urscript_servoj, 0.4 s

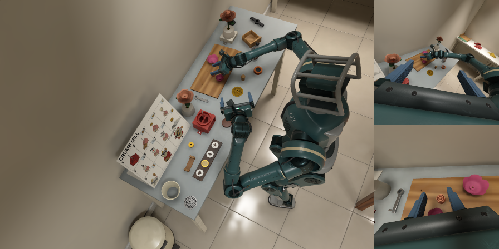R joints 49 60 -60 100 -146 45 47, 603 -320 90, 78 5 -62, 7 -100 0, 50. L joints 67 33 -21 127 -90 80 21, 374 45 439, 32 -87 -37, -92 -38 12, 110. Torso joints 425. Base. Camera 196 732 1635, 26 -38 -89, -94 -30 -15
servoj([0.8498, 1.0437, -1.0504, 1.7419, -2.5471, 0.7859, 0.8274]) # right
rq_move(140) # right
servoj([1.1729, 0.5694, -0.3610, 2.2189, -1.5692, 1.3997, 0.3677]) # left
rq_move(0) # left
set_torso([0.425])
set_base([0.000, 0.000, 0.0000])

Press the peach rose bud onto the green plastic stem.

servoj([0.8379, 1.0473, -1.0470, 1.7381, -2.5594, 0.7828, 0.8402]) # right
